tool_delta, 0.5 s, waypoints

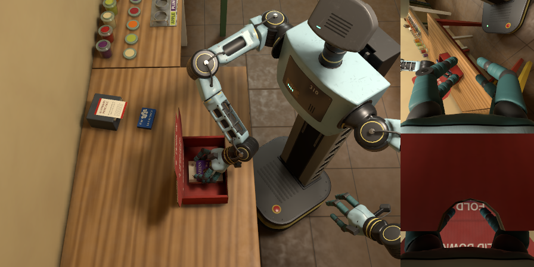R -31 1276 518, -70 72 -2, 3 0 -100, 71, tips 19 -43 131, 19 44 131, -19 33 131, -19 -32 131. L 385 1123 325, -38 70 60, 37 71 -60, 32, tips 18 24 131, 19 -24 131, -19 -24 131, -19 25 131. Base. Camera 2184, -2 89 46, 100 3 0

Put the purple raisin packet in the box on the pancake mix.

R501500501500500500509t500497501i500503500m500513500r500486500 L500500500500500500501t500499500i500500500m500500500r500500500 B500500500
